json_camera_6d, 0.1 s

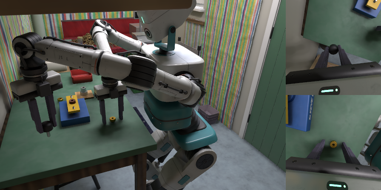R -133 105 990, -1 89 45, 88 -21 42, 66. L -307 97 716, -2 89 46, 65 -34 68, 35. Base. Camera 561, 1 -89 -46
{"right": {"position": [-0.133, 0.105, 0.990], "rotation": [-0.469, -0.403, 0.786, 0.883, -0.208, 0.421], "gripper": 0.066}, "left": {"position": [-0.307, 0.097, 0.716], "rotation": [-0.758, -0.312, 0.573, 0.652, -0.339, 0.678], "gripper": 0.035}, "base": [0.000, 0.000, 0.000]}

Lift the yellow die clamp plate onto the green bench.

{"right": {"position": [-0.133, 0.102, 0.988], "rotation": [-0.470, -0.403, 0.785, 0.883, -0.207, 0.422], "gripper": 0.066}, "left": {"position": [-0.307, 0.097, 0.715], "rotation": [-0.758, -0.312, 0.573, 0.652, -0.339, 0.678], "gripper": 0.024}, "base": [0.000, 0.000, 0.000]}
